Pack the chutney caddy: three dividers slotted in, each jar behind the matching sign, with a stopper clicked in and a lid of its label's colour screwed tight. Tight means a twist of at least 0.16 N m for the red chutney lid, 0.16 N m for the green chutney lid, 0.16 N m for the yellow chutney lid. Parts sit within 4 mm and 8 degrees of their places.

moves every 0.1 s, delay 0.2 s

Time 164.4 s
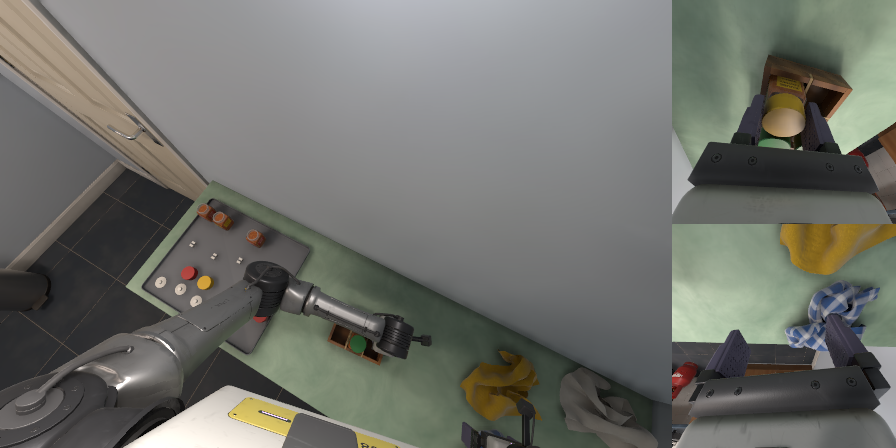C569 R591686183500600500597500474094e641577168 L535706240499600500469500405046e459650267 E515569

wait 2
L500502500
L500505500
L500507500500502499500
L500509500500506499500
L499510500500510500500
L499510500500511500500
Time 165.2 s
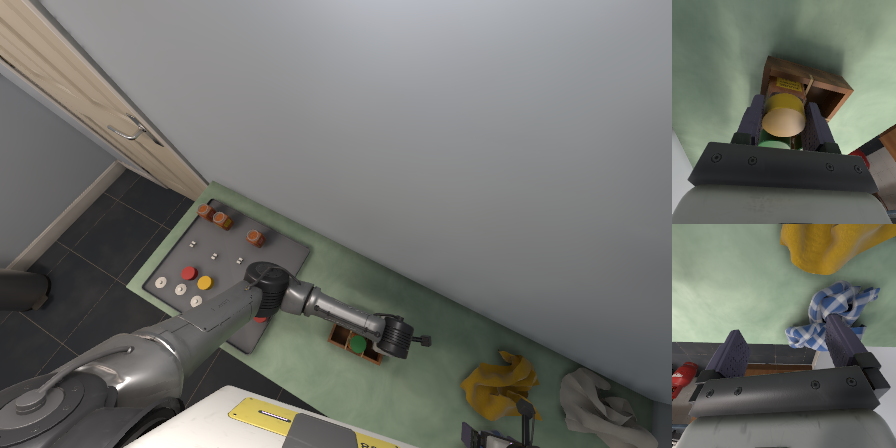C569 R591686183500600500597500474094e641577168 L535707240500600500467500406046e459650267 E515569

L499510500500511500500
L499510500500512500500
L499510500500512500500
L501500500500498500500
R501500500
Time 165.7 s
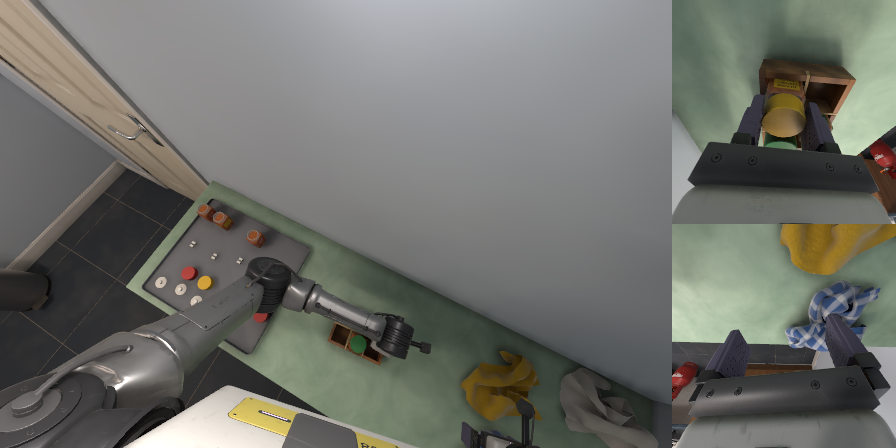C569 R590686183500600500597500474094e641577168 L535707240500600500451500413046e460649269 E515569

hold
L500500500
hold
L500500500500499500500
L500500500500495500500
L500500500500493500510
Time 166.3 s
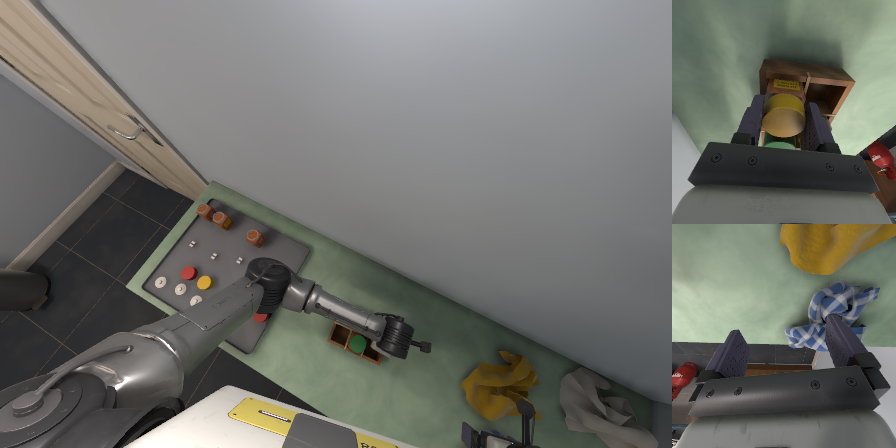C569 R591686183500600500597500474094e641577168 L536706240500600500455500411046e460649269 E515569

L500500500500495500507
hold
R500500500
hold
hold
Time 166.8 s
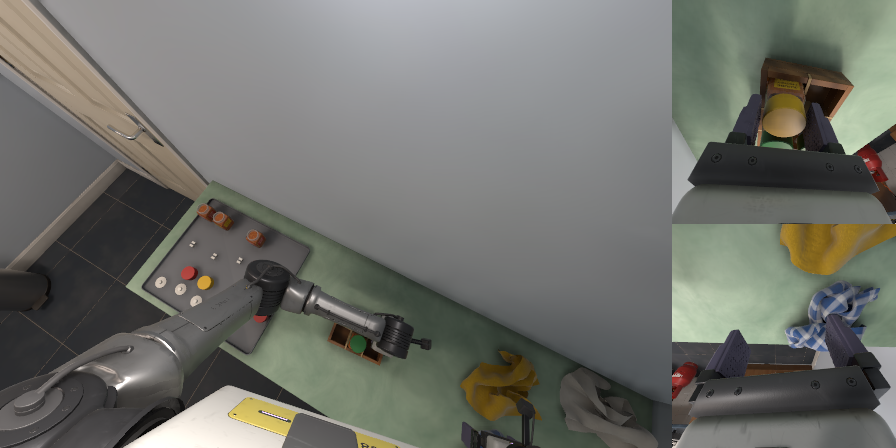C569 R591686183500600500597500474094e641577168 L536706240500600500461500408054e459650268 E515569

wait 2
L500493500
L499485500
L495480502501499500500
L488480503501496500500
L474487504500491500500
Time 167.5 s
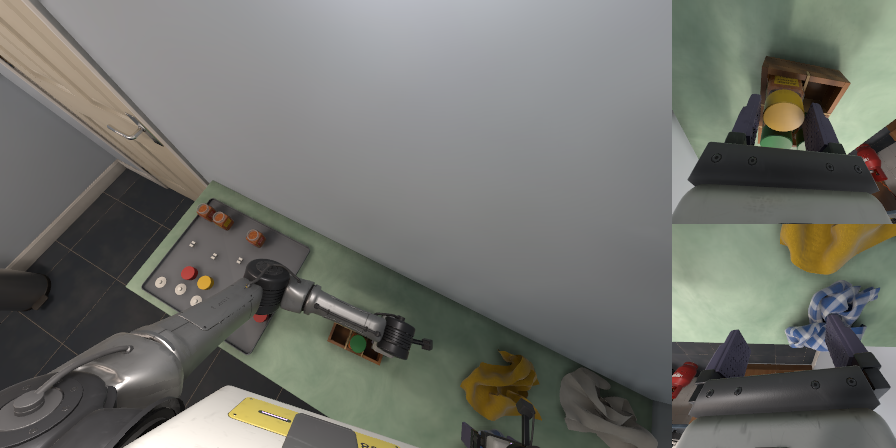C569 R591686183500600500597500474094e641577168 L535702240500600500461500408053e459649269 E515569

L460495506500487500500
L446500508500483500500
L439501509500481500477
L436502510500479501500e433497499
L435503510499479501500e432493497
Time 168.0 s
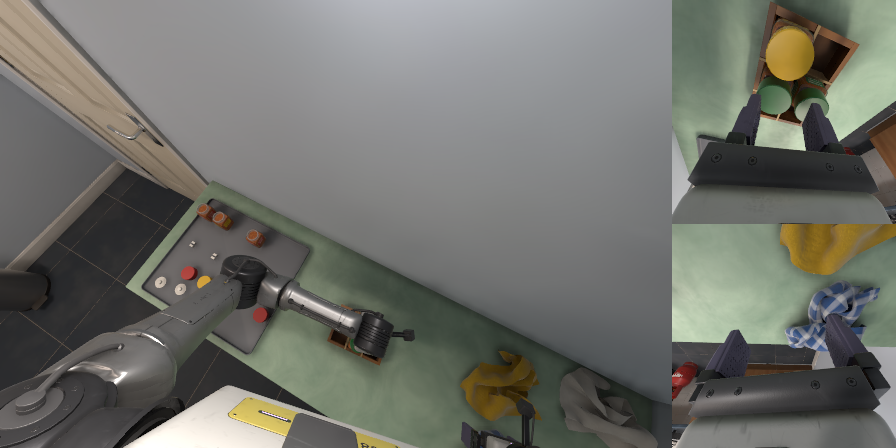C569 R591686183500600500597500474094e641577168 L519697243500600500479500402053e442651271 E515569

L435504510500479500500e431489492
L436505510500479500500
L436505510500479500500
L436505510500479500500
L436505509500480501500
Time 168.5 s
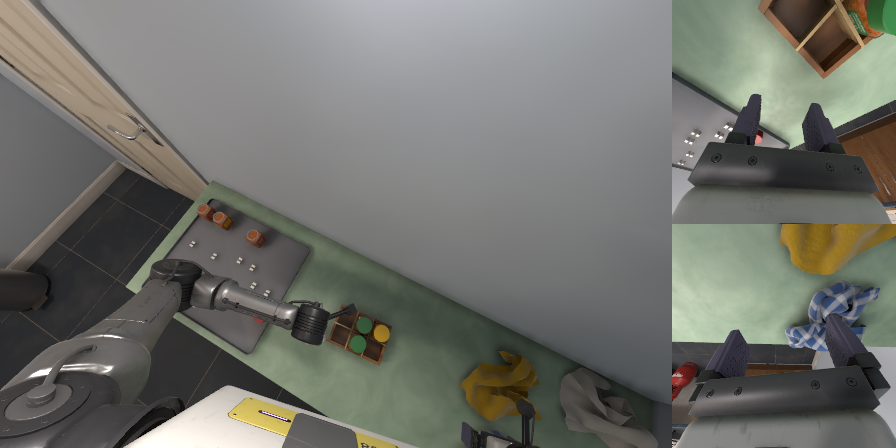C569 R591686183500600500597500474094e641577168 L484699248500600500518500402049e405646268 E515569

L436506510500480501500e444462486
L436505511500479500500e448457486
L436505510500479500500e452455485
L436505509500479500500e458454485
L437505510500479500500e464453487
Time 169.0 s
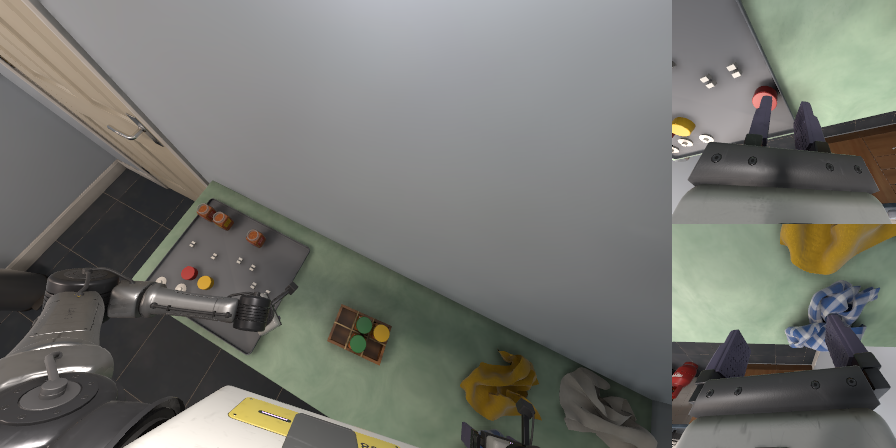C569 R591686183500600500597500474094e641577168 L449702254500600500555500416030e372628260 E515569

L436505510500479500500
L436505510500480500500
L436505510500480500500
L437504510500479500500
L440504509500480500500
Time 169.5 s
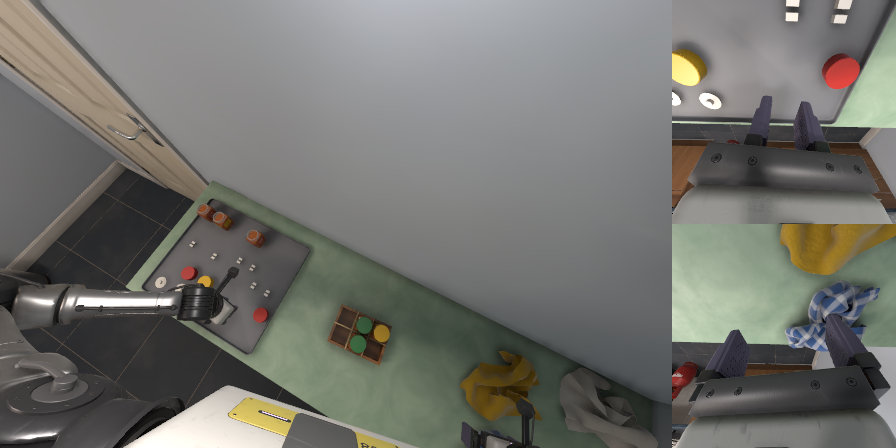C569 R591686183500600500597500474094e641577168 L411704260500600500585500447030e352599252 E515569

L447505508500483500500
L461509506500488500500
L475513504500492501500
L489514501500496501500
L497513500
